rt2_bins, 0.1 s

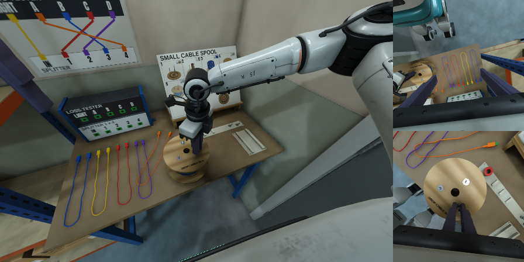R 430 -106 114, 0 0 -100, 71 -71 0, 12. L 379 231 405, 0 0 -100, 0 100 0, 128. Base. Camera 146 -22 520, 67 -19 -72, -28 -96 0

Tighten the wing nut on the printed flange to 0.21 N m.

0 128 128 127 126 128 82 255 128 128 128 128 128 128 0 128 128 128
